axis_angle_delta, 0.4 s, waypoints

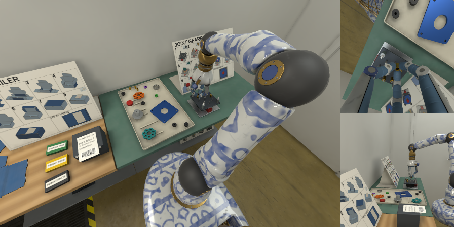R 383 -234 124, -1 1 -100, 100 5 -1, 8, tips 0 -12 146, 11 6 147, -10 6 146. Base. Camera 6 117 613, 54 -27 -80, -45 -89 0

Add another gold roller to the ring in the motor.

position: 0.4 -1.6 -0.4; rotation: -0.26 -0.08 -0.96 2.6; gripper: 0.0; thumb: 0.0 0.3 -0.1; index: -0.4 -0.2 -0.2; middle: 0.5 -0.3 -0.3
